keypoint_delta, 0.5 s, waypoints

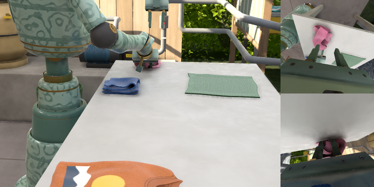R 32 447 1680, 9 66 75, -99 2 10, 27. L 78 287 1833, -4 94 -34, 99 0 -11, 49. Base. Camera 1269, 0 33 94, 100 0 0

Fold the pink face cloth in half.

R499506501497499500506499500 L500500500
